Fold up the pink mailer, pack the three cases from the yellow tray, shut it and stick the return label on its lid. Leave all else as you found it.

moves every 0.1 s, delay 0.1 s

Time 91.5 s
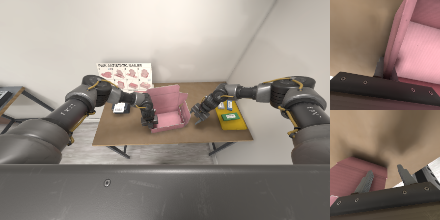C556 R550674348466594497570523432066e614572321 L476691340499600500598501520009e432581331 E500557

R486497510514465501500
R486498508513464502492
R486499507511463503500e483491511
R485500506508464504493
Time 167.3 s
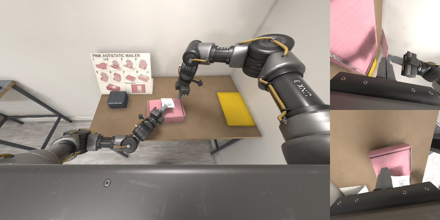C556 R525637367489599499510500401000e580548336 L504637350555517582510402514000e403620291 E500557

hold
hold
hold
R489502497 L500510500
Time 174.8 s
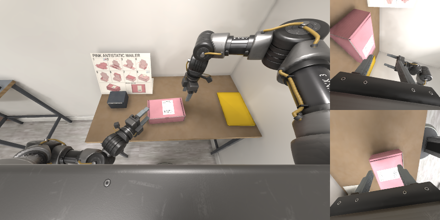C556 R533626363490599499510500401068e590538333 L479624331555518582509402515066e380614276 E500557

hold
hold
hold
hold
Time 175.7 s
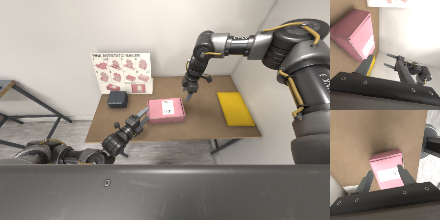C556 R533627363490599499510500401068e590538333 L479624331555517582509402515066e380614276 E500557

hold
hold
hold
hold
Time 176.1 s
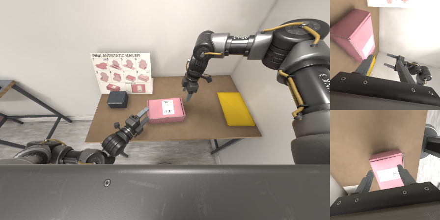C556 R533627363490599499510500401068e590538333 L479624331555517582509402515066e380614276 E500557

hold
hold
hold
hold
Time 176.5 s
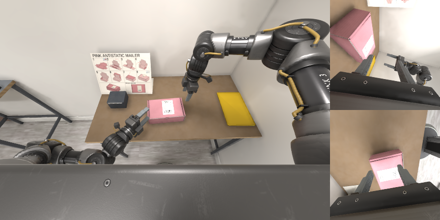C556 R533627363490599499510500401068e590538333 L479624331555517582509402515066e380614276 E500557

done
